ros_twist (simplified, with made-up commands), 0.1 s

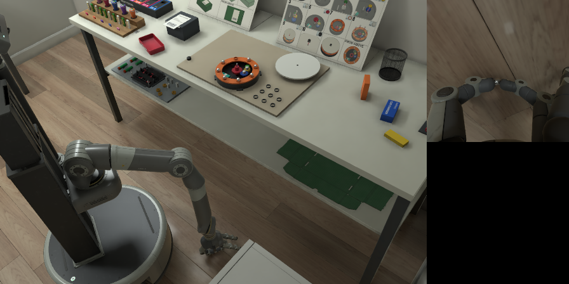R 469 -219 11, 7 -1 -100, 98 -18 7, 8, tips 0 -18 158, 30 121 160, 0 14 160, -30 120 161. Base. Camera 196 -1153 1847, 24 65 -72, 90 -43 -9

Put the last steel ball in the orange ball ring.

twist: {linear: {x: 0.000, y: 0.000, z: 0.019}, angular: {x: 0.00, y: 0.00, z: 0.00}}
gripper: {position: 0.000}
thumb: {thumb_x: 0.000, thumb_y: 0.000, thumb_z: 0.000}
index: {index_x: 0.000, index_y: -0.024, index_z: 0.024}
middle: {middle_x: 0.000, middle_y: 0.000, middle_z: 0.000}
ring: {ring_x: 0.000, ring_y: -0.020, ring_z: 0.019}
cmd_vel: {linear: {x: 0.000, y: 0.000}, angular: {z: 0.00}}
